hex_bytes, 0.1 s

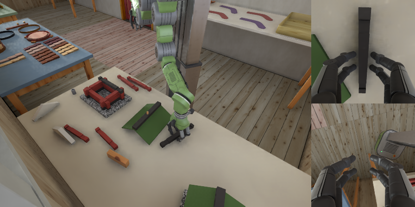R -151 540 1434, 0 100 0, 63 0 -78, 33, tips 19 -25 146, 18 24 146, -18 24 147, -18 -24 147. L 116 739 532, 0 100 0, 59 -1 -81, 33, tips 18 25 146, 18 -24 147, -18 -24 147, -18 24 147. Base. Camera 756, 0 70 72, 100 0 0

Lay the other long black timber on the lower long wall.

800800800800800800BCF8008008008008008008008008008008008008007FE808800800800CBB8007D280080083A7FF8008367FF8007D77FF800800800
